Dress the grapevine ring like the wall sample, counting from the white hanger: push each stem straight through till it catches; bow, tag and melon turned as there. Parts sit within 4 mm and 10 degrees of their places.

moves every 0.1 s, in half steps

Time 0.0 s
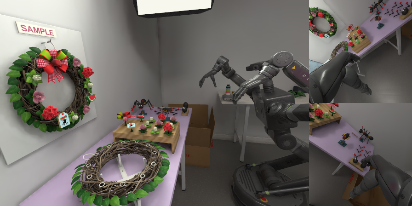C516 R611556553500600500405500531096t515488623i521606624m504606625r487607622l472604602e679536606 L615556426500600500595500469096t515512623i521394624m504394625r487393622l472396602e685560387

R504498501 L504498501
R504494501 L504494501
R506484500e499492496 L506484500e503490499
R506470500499500502500e501482496 L506472500499500502500e506476496
R508458501e506468494 L508460501e508462494
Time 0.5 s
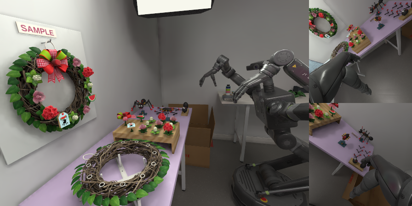C516 R611555553500600500405500531096t515488623i521606624m504606625r487607622l472604602e679535605 L616554425500600500595500469096t515512623i521394624m504394625r487393622l472396602e686558387

R508452501e507460492 L506452500e510450495
R506446502e508454488 L504444501e513440498
R502440501502500501500e508452484 L502440501e515434499
R502444501e507454485 L503444503502500501500e515438499
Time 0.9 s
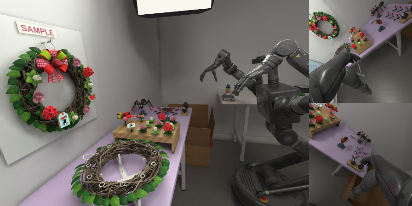C516 R612544553500600500405500531096t515488623i521606624m504606625r487607622l472604602e681526603 L617545425500600500595500469096t515512623i521394624m504394625r487393622l472396602e688546386

R502450501e508454488 L502448501e514442496
R501454503e511454493 L502452501e512444496
R501454503e511454493 L501452503e510444497
R501452503e510454491 L501452503e509444499
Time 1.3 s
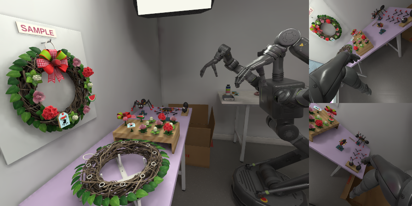C516 R612534553499600501405499531096t515488623i521606624m504606625r487607622l472604602e683517601 L617535425499600501595501469096t515512623i521394624m504394625r487393622l472396602e691534386

R501456503e509456492 L501454503e509448499
R499454502e507456492 L501452503e507446498
R499454502e507454492 L501452504e507446498
R499450502e507452492 L499450502e506442500
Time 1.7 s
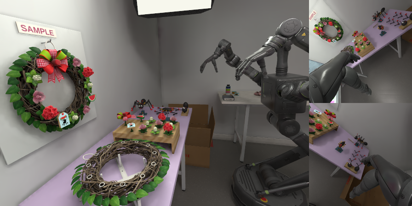C516 R612526553499600501405499531096t515488623i521606624m504606625r487607622l472604602e685508600 L617526425499600501595501469096t515512623i521394624m504394625r487393622l472396602e693523386

R501454504e507454492 L499452502e506444500
R501458503e504458493 L499454502e504450499
R499458502498500499500e504458493 L501454504498500499500e503450499
R499454502e503456492 L499452504e503448499
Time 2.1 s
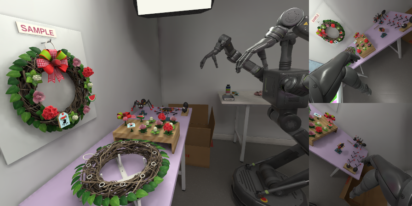C516 R612517553499600501405499531096t515488623i521606624m504606625r487607622l472604602e686499599 L616517425499600501595501469096t515512623i521394624m504394625r487393622l472396602e694512386

R499452504e504454493 L499452504e504448499
R499454504e503454492 L499452502e504450499
R499456504e503456492 L501454503e503454499
R501456503e502458494 L499456502e501456498
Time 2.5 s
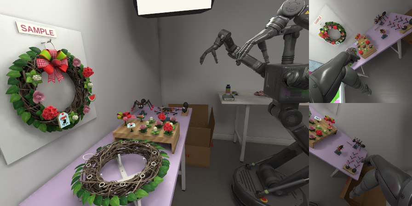C516 R612507553500600500405500531096t515488623i521606624m504606625r487607622l472604602e687490597 L616507425500600500595500469096t515512623i521394624m504394625r487393622l472396602e695502386

R501460503e499460496 L499458504e501458498
R501464503e499462497 L499462504e499462496
R499472504e497466501 L501472504e500470494
R499482504e497478501 L501482503e497482495
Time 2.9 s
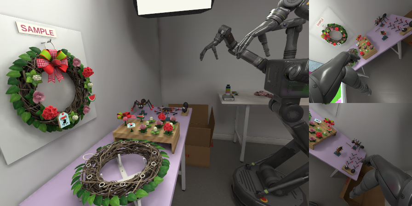C516 R611500553500600500405500531096t515488623i521606624m504606625r487607622l472604602e687483598 L616500425500600500595500469096t515512623i521394624m504394625r487393622l472396602e695494385

hold
hold
hold
hold
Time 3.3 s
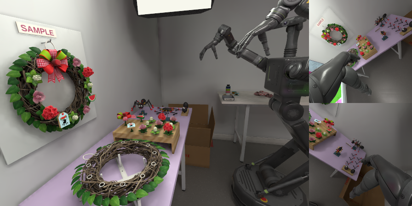C516 R611499553500600500405500531096t515488623i521606624m504606625r487607622l472604602e687482598 L615499425500600500595500469096t515512623i521394624m504394625r487393622l472396602e694493385

hold
hold
L501498503 B502502500
B507506500
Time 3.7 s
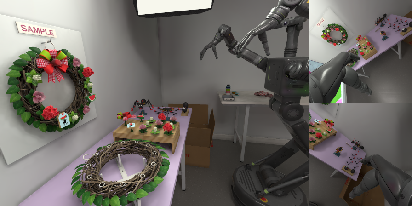C516 R611499553500600500405500531096t515488623i521606624m504606625r487607622l472604602e686482598 L616499425500600500595500469096t515512623i521394624m504394625r487393622l472396602e694493385

B514512500
B520518500
R490502499501500498500 B526524500
R492502499 B532530501
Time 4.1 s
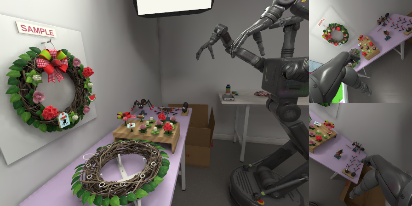C516 R603499549499600500405500531096t515488623i521606624m504606625r487607622l472604602e677482593 L607499422500600500595500469096t515512623i521394624m504394625r487393622l472396602e685493381

B537534501
B542538501
B546541500
B550545500
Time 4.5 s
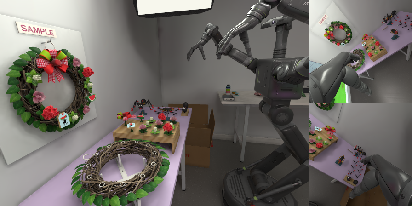C516 R579499538500600500405500530096t515488623i521606624m504606625r487607622l472604602e656482584 L583499410500600500595500470096t515512623i521394624m504394625r487393622l472396602e665493371

B552547500
B554549501
B555550501
B556551501
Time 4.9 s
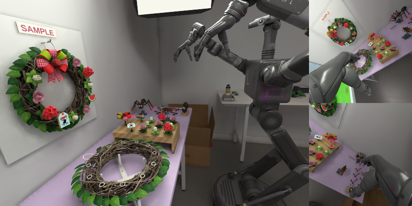C516 R554499527500600500405500530096t515488623i521606624m504606625r487607622l472604602e629482572 L559499399500600500595500470096t515512623i521394624m504394625r487393622l472396602e638493359

B556550501
B555550501
B553548500
B551546500
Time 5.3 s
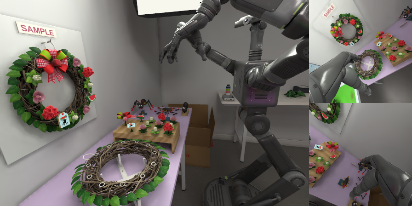C516 R523499513500600500405500530096t515488623i521606624m504606625r487607622l472604602e602482559 L528499385500600500595500470096t515512623i521394624m504394625r487393622l472396602e611493347

B548543501
L505494504500500500500 B545540501
B540537500
L506496502 B535532500
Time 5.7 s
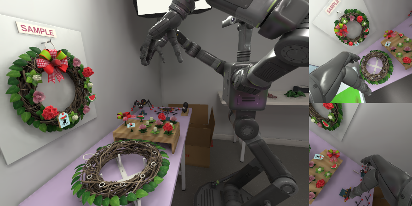C516 R501499502500600500405500530096t515488623i521606624m504606625r487607622l472604602e579482549 L506499375500600500595500470096t515512623i521394624m504394625r487393622l472396602e588493336

B529527501
B524521501
B518516500
B512510500
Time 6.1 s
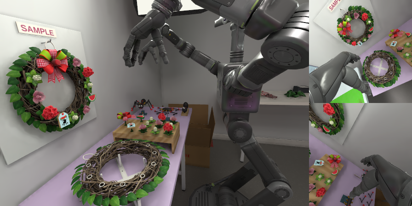C516 R491499497500600500405500530096t515488623i521606624m504606625r487607622l472604602e566482543 L496499370500600500595500470096t515512623i521394624m504394625r487393622l472396602e576493330

L505496504 B505505500
hold
hold
hold
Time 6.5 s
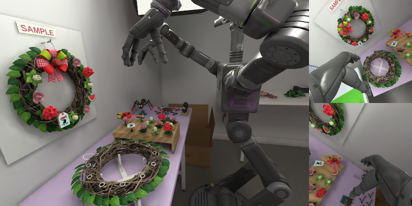C516 R490499497500600500405500530096t515488623i521606624m504606625r487607622l472604602e565482542 L495499369500600500595500470096t515512623i521394624m504394625r487393622l472396602e574493330

hold
hold
hold
hold
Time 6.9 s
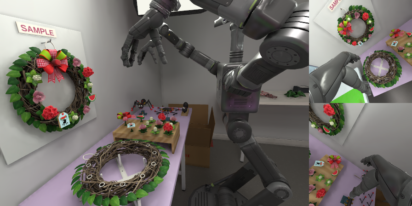C516 R489499496500600500405500530096t515488623i521606624m504606625r487607622l472604602e564482542 L494499369500600500595500470096t515512623i521394624m504394625r487393622l472396602e574493330

hold
hold
hold
hold
Lr500501500
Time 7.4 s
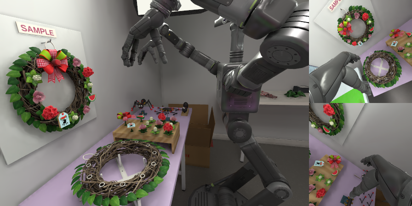C516 R490499497500600500405500530096t515488623i521606624m504606625r487607622l472604602e564482542 L495499369500600500595500470096t515512623i521394624m504394625r487393622l472396602e574493330

Li501500500m501500500r500518501l500505503
Li502500500r501547490l503533506
Li502500500m502500500r502562461l507560489
Lr502542450l507556459
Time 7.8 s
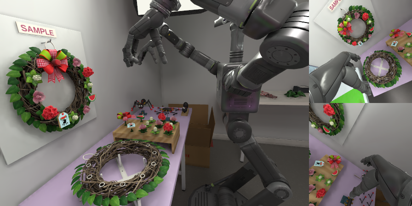C516 R489499497500600500405500530096t515488623i521606624m504606625r487607622l472604602e564482542 L495499369500600500595500470096t515512623i523395624m505394625r488444608l476434607e574493330

Lr501515459l502527455
Lr501502481l501504474
hold
R503500505 Lt500498501i500505501m500502500r500500498l501500496
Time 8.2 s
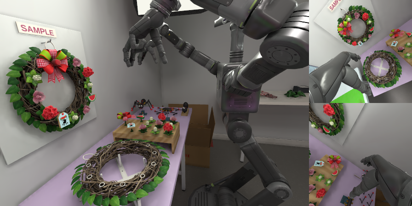C516 R489499497500600500405500530096t515488623i521606624m504606625r487607622l472604602e564482542 L495499369500600500595500470096t515512623i523394624m506394625r490460567l479461564e574493330

R507500517498498499500 Lt500493501i500511501m500508500
R513502536494496500500 L501498503t500489501i500514501m500512500
R525506570487490502500 Lt500487501i501512500m500512500
R536510599480484502500 Lt500488500i501511500m500512500
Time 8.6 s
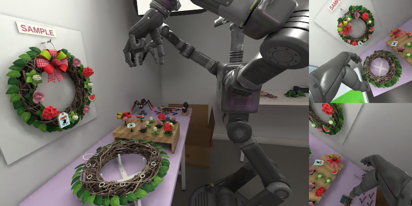C516 R491500501500600498404501528096t515488623i521606624m504606625r487607622l472604602e567484549 L495499369500600500595500470082t515503624i523408626m506404625r490460566l479461560e574493330

R544512619476478502500 Lt500488500i500511500m500512500
R546514621472476503500 Lt500488500i500511500m500512500
R546514621470474502500 Lt500488500i500505500m500511500
R544514619470474502500 Lt500497500i500504500m500505500
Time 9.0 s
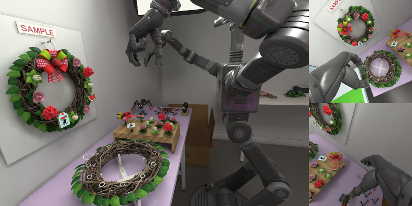C516 R498502522500598481401503514096t515488623i521606624m504606625r487607622l472604602e580496570 L495499370500600500595500470052t515488625i524422626m506419625r490460566l479461560e574493330

R544512619472474503500 Lt500497500m500504500
R544514619472474503500
R542514618472476501500 Lt501485498i499508499m500508498r500500498l500499498
R540514613476480502500 Lt500498500i500501500m500501500r501500500l500500499
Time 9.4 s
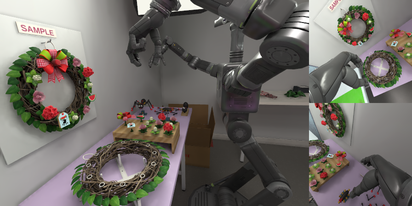C516 R508505547504592460400502493096t515488623i521606624m504606625r487607622l472604602e591508581 L495499369500600500595500470039t515480624i523426625m506426625r490460566l479461560e574493329

R532510591482484502500 Lm500498500r500500501
R523508563489490501500 Lr500500501
R512504532
Li500499500
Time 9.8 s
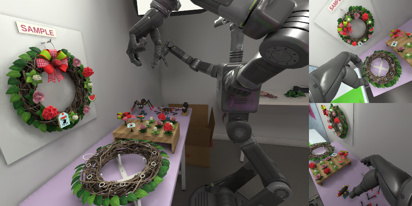C516 R512507561507588452401500486096t515488623i521606624m504606625r487607622l472604602e594512584 L495499370500600500595500470042t515481625i524425626m506424625r490460566l479461559e574493329

hold
R501498498500500500500
hold
hold
